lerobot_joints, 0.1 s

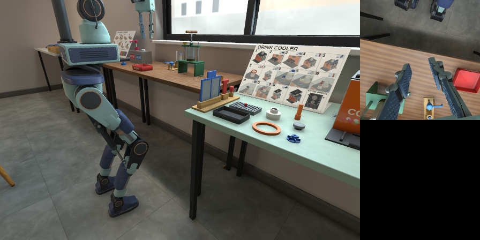R joints 4 -3 17 130 1 52 157, 337 72 1032, 0 0 -100, -57 82 0, 40. Torso joints 363. Base. Camera -201 -1029 1036, 53 74 -42, 82 -58 0
{"j1.pos": 4.1, "j2.pos": -2.9, "j3.pos": 17.0, "j4.pos": 130.4, "j5.pos": 0.8, "j6.pos": 52.1, "j7.pos": 157.4, "grip.pos": 29, "t1.pos": 363.0, "forward.pos": 0.0, "left.pos": 0.0, "turn_left.pos": 0.0}

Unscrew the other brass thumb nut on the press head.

{"j1.pos": 4.3, "j2.pos": -1.7, "j3.pos": 16.8, "j4.pos": 129.0, "j5.pos": 0.4, "j6.pos": 52.4, "j7.pos": 157.0, "grip.pos": 29, "t1.pos": 363.0, "forward.pos": 0.0, "left.pos": 0.0, "turn_left.pos": 0.0}
